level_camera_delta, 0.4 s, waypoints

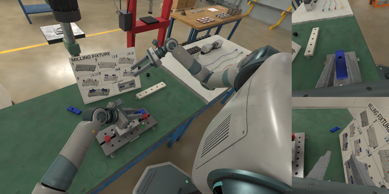R -18 517 660, -75 62 -23, -29 0 96, 56. L 17 599 408, 63 59 51, 63 0 -78, 28. Camera 1603, 8 75 66, 99 -10 0

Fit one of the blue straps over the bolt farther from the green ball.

R500500500 L384511418500503500472
